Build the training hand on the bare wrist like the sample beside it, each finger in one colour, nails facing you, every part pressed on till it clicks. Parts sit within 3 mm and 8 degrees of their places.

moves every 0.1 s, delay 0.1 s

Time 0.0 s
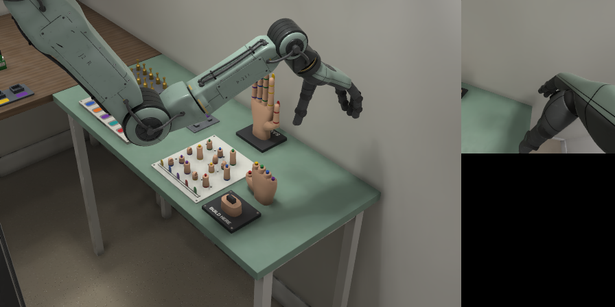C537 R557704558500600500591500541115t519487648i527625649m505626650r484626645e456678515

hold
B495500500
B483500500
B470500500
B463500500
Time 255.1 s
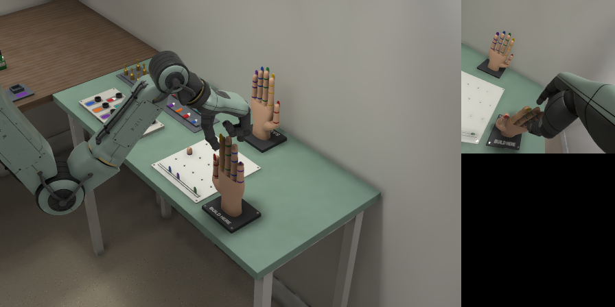C537 R499710540507600501590493543027t519524649i519588650m508553589r487549579e409711497

R496502502499500502500
R493504503499500504500
R492505504499500505500
R492505504500500505500
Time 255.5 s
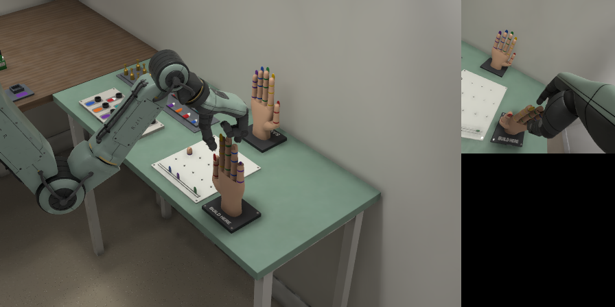C537 R497711541504600500590497543027t519524649i519588650m508553589r487549579e409710498

R495505502500500503500
R499506500
R500506500
R500507500
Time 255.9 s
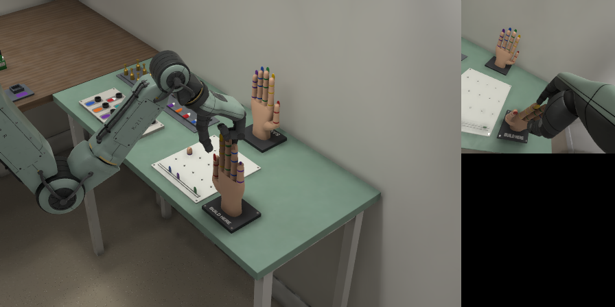C537 R495714541500600500590500543027t519524649i519588650m508553589r487549579e409710498

R499508499
R498510499
R498514499m500500503
R499516499
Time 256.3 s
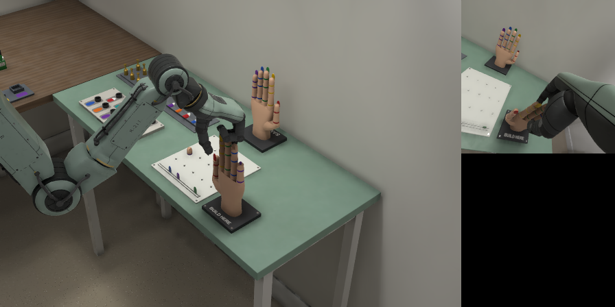C537 R495715541502600500590498543027t519524649i519588650m508553586r487549579e407711497

R498517499
R497518499m500499506
hold
R498516499m499499508
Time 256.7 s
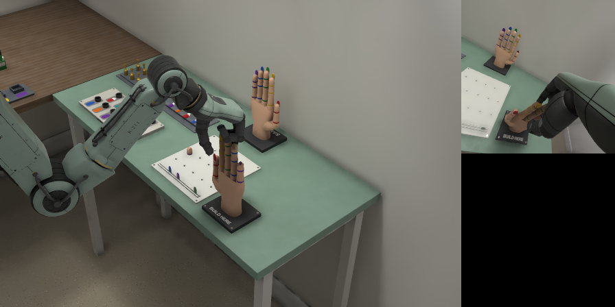C537 R496715541503600500590497543027t519524649i519588650m508553585r487549579e407711497

R498510499
R499502499m499500507
R500495500m500500507
R500488500
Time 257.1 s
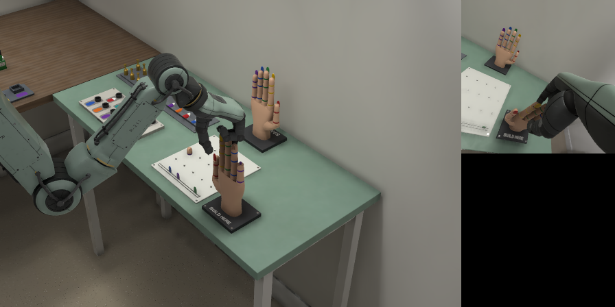C537 R495714541501600499590499543026t519524649i519589650m507552592r487549579e408711498

R500480500m500500502
R500476500m500501497
R500478500m500501496
R500483500
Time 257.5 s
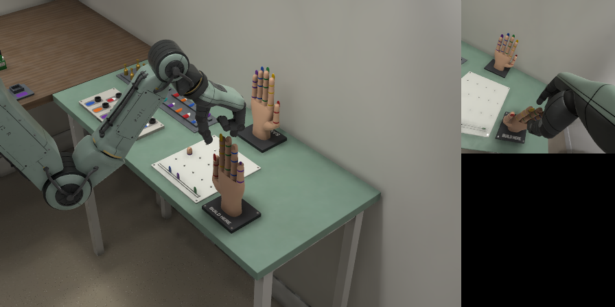C537 R495705541500600500590500543027t519524649i519588650m508553591r487549579e414708500

R501491500
hold
R500500500
hold
hold
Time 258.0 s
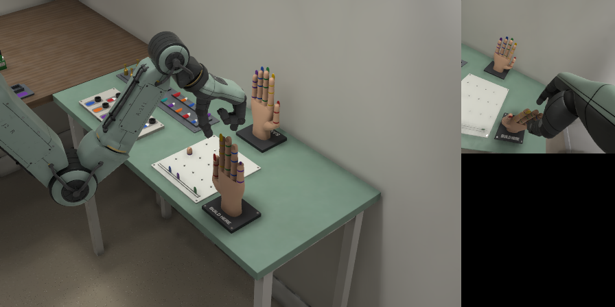C537 R495703541500600500590500543027t519524649i519588650m508553590r487549579e416707501

R497506507500494500500t500504500i500495500
R494513515500487500500t500506500i501493500
R490521523500481500500i501493500
R488526529500476500500t500505500i500495500
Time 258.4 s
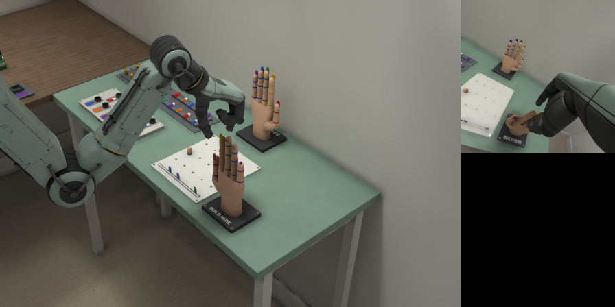C537 R493708547500600499581500558018t519529649i520582651m508553590r487549579e413708500

R486530533500472500500t500502499i500495499m500500499
R486530534501471500500t501507498i501492498m500500497r500500498
R486531533501471501500t500501500i500500499m500499500r500500501
R486530533501471501500i500502501m500500501r500500501
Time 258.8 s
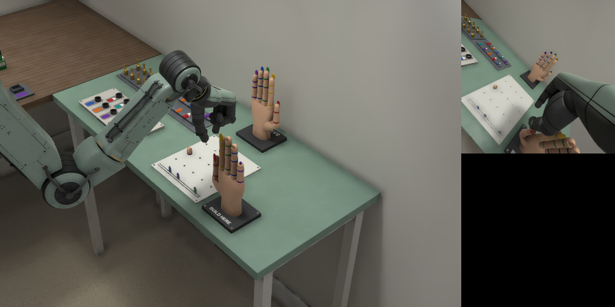C537 R488719560500600499554501584010t520534648i521575649m508552588r487549579e411709501

R486530534501471500500i499504501
R486530534501471500500
R486530534501471500500
R486531534501471500500
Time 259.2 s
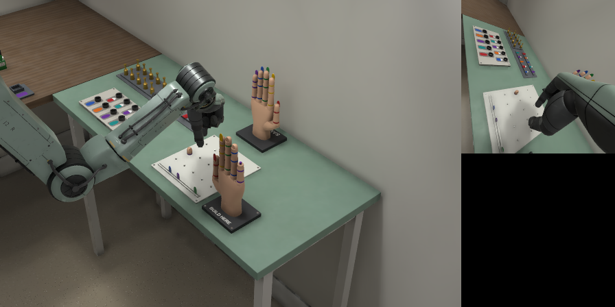C537 R481734576500600499508501600014t520532649i520579650m508552590r487549580e414707506

R486530534501472500500
R486529534501472500500
R487528532501473500500
R488526529501475500500
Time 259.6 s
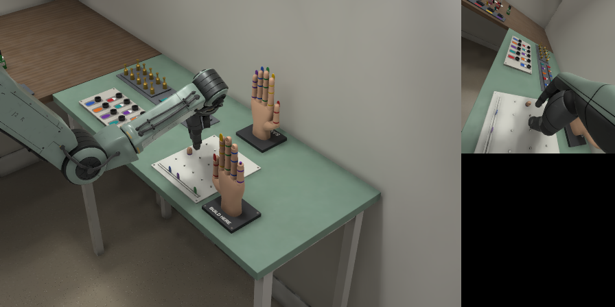C537 R475746589500600499471501596014t520532649i520579650m508552590r487549580e419703513

R490521524501479500500
R493515518500485500500
R496508510500492500500
R498502503501497500500
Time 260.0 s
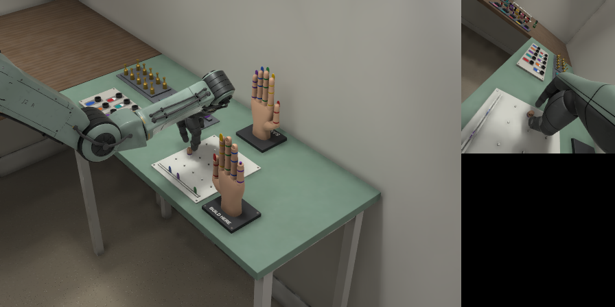C537 R472755599500600499445501584014t520532649i520579650m508552590r487549580e425695523

hold
hold
hold
R501507500
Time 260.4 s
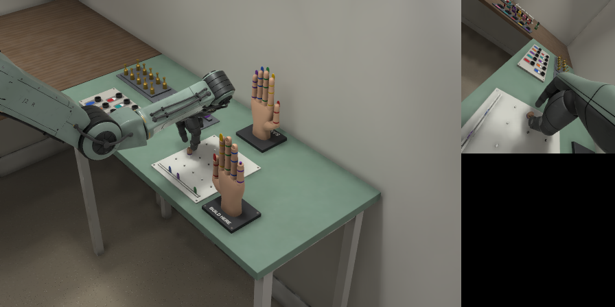C537 R471755599500600500444500583014t520532649i520579650m508552590r487549580e425694523

R501514500
R500515500
R500513501
R500508501
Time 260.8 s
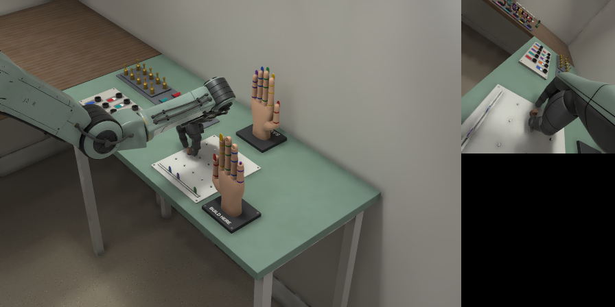C537 R472761599500600500444500583014t520532649i520579650m508552590r487549580e426693524

hold
hold
Rt500504500i500497500
Rt500506500i501495500
hold
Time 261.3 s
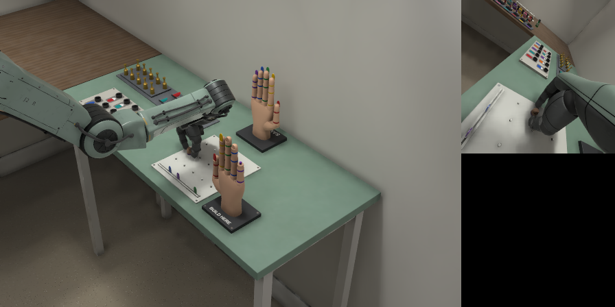C537 R471761599500600500444500583012t520534649i520578650m508552590r487549580e426693524

Rt500505500i501495500
Rt500504500i501495500
Rt499504500i500495500
Rt499505500i500494500
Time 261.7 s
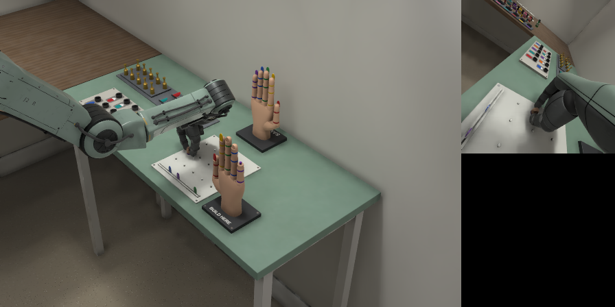C537 R471761600500600500444500583003t520540649i521573651m508552590r487549580e426693524

Rt500502499i500496499
Rt501506498i501493498m500500497r500500497
Rt502509497i502491497m500499496r500500496
Rm500500496
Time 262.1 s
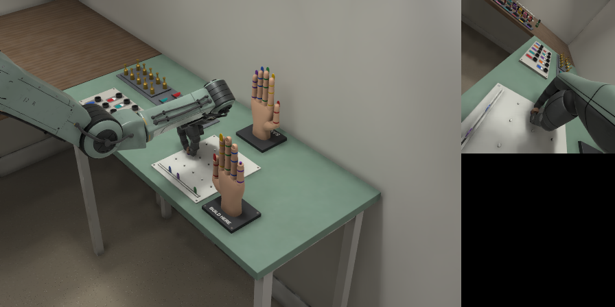C537 R471761600500600500444500583002t519541649i521572651m508553588r487549578e426693524

Rt501510497i501490497m500500496r500500497
Ri501490497m500500496r500500497
Rm500500496r500500497
Rm500500496r500501497
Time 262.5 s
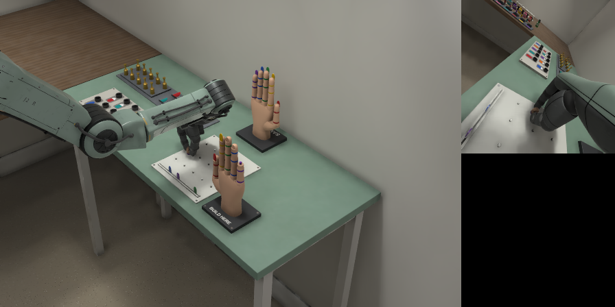C537 R471761599500600500444500583001t519542648i521571650m508552583r487549574e426693524

Rm500500496r500501497
hold
R500499499m500500497r500501497
R500495499
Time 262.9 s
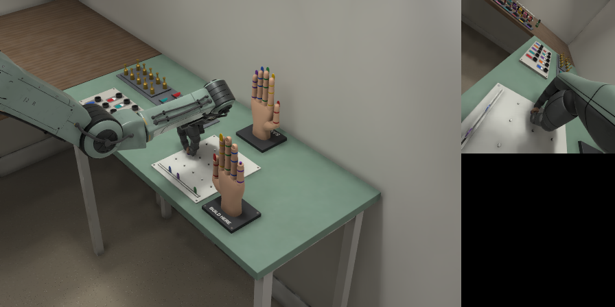C537 R471761599500600500444500583001t519542648i521571650m508553578r487550571e426694524

R503488495500503500500m500501498r500501498
R507480487500508500500t501508498i501492497r500501498
R510473479500514500500t501505499i501494498m500501500r500501500
R513466474500517501500i501495498m500500502r500500502
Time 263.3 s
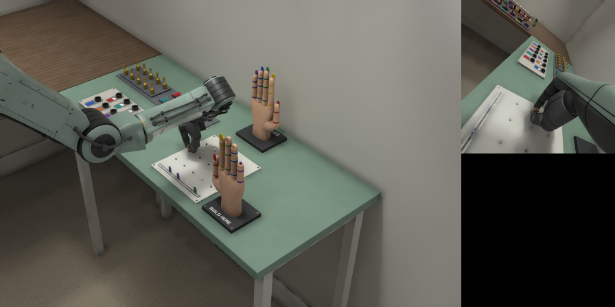C537 R474754596500600500452500587001t519542649i521571650m508554576r487551568e423698518

R515463471500519501500t501507498i501493498m500500503
R517461469501521500500m500500502
R517460468501522500500t502509498i501492498m500500499r500500499
R517458467500522501500i502490498
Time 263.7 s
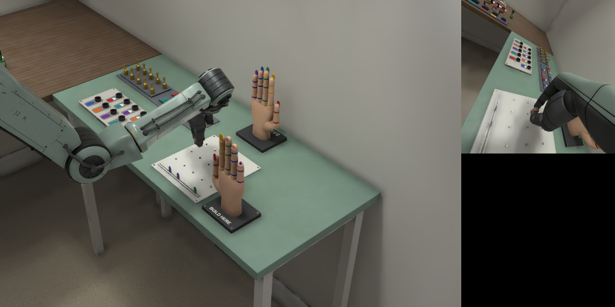C537 R480738583500600502480498598002t519542649i521572650m508554579r487551570e420703509

R517458467500522501500t502509497i502490497m500500498r500500498
R517459467500522501500
R517459468500522500500r500501499
R517459468500522500500
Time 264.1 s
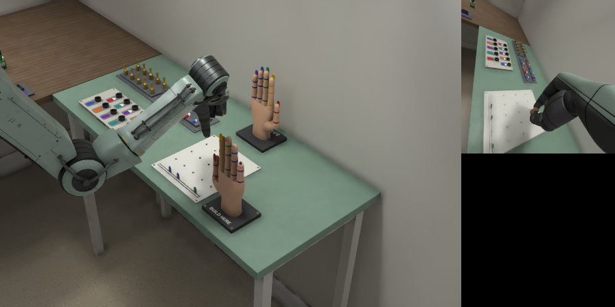C537 R488720568500600503513497599001t520541648i522571650m508554577r487551568e420704504

R517458468500521500500
R518458468500521500500
R518460466500522500500
R520465463500522500500
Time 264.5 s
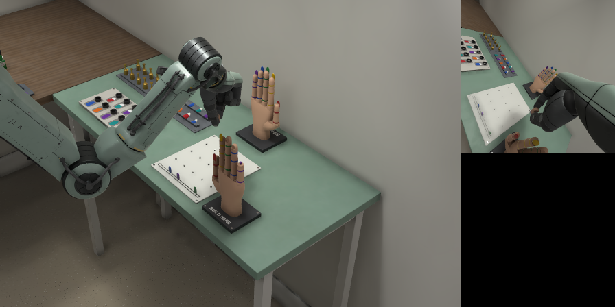C537 R495702554502600504544496590001t520541648i522571650m508554577r487552568e426702501

R521474460500523500500
R522490458500525500500
R520505463500524499500
R513520475500521499500
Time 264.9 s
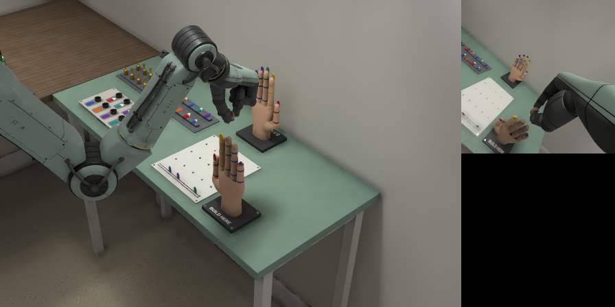C537 R504694537503600504573495568001t520541648i522571650m508554577r487552568e427702496

R507531486500518499500
R503536495499516499500
R501535499499514499500
R500530500500511499500
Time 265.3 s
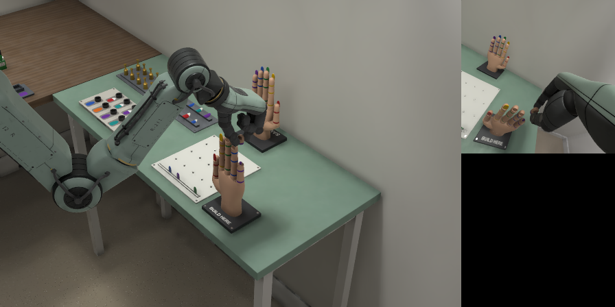C537 R507705531504600503587495549001t520541648i522571650m508554577r487552568e419707494

R500522500500508499500
R500511500t502508499i501492498m500501499
Rt501505499i500495498
R500500500500501500500i500496499m500500502r500499502
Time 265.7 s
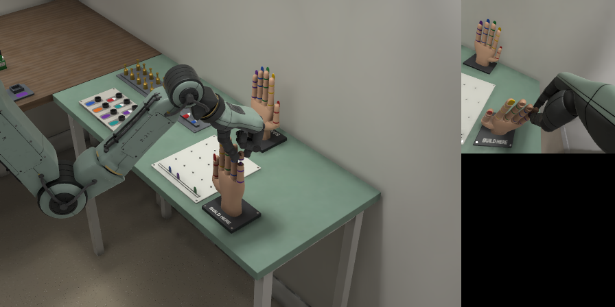C537 R507714531506600503592494538002t520541649i522571650m508554576r487552568e412710494

R500500500m500499504r500498503
Rt501505499m500499504r500498504
Rm500499503
hold
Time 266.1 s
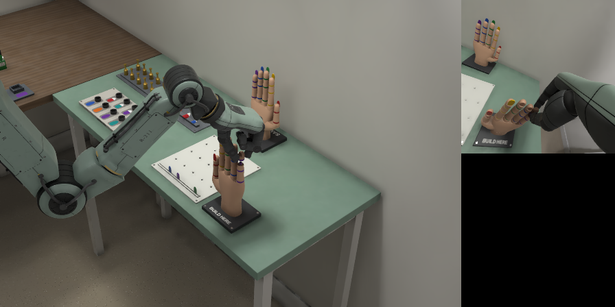C537 R507714531506600503593494537002t520541649i521572651m508553580r487550571e412710494

hold
R499502499501498497500
R498503498502496495500
R498504498
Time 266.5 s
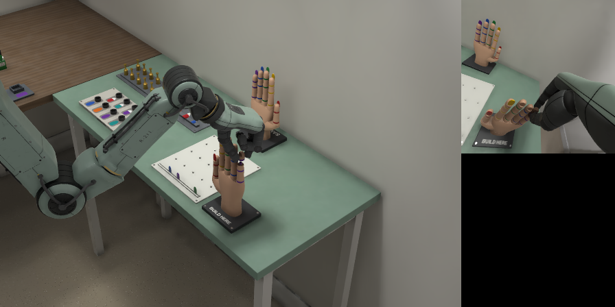C537 R507715531508600504592491539002t520541649i521572651m508553581r487550572e409711493

R499504499
R500505500
R500505500
R500503500
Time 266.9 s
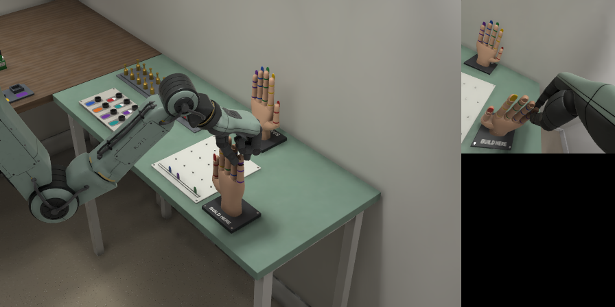C537 R507717531510599505591489540002t520541649i521572651m508553581r487550572e407712492

R500502500
hold
hold
hold
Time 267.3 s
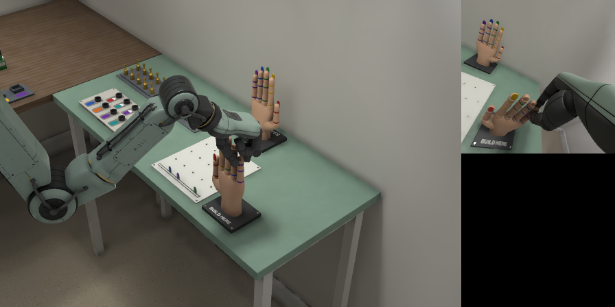C537 R507717531510599505591489540001t520541649i521572651m508553581r487550572e407712492

Rt500502499i500497499
Rt501500500i500499500
Rt500499500i500501500
hold
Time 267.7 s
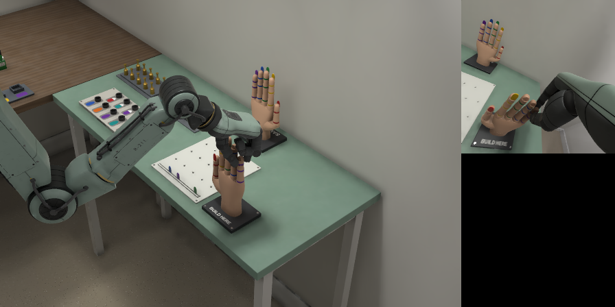C537 R507717531510599505591489540003t520541649i521573651m508553581r487550572e407712492

Rt500499500i500501500
Rt500498500i500502500
Rt500495500i499505500
Rt500492500i499507500m500500503r500499504
Rt500490500i499509499r500499506
